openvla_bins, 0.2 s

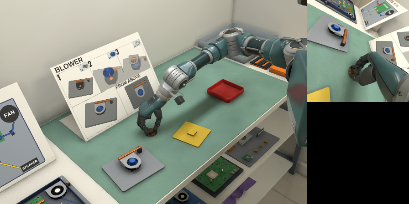R -10 101 1263, 4 82 58, -96 18 -19, 17, tips 15 30 124, 24 62 125, 6 61 125, -10 40 66, -22 39 60. Base. Camera 832, -5 -82 -58

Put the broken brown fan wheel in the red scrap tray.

128 128 128 128 128 128 34 128 130 128 128 131 128 128 130 128 128 128 128 128 128 128 128 128 128
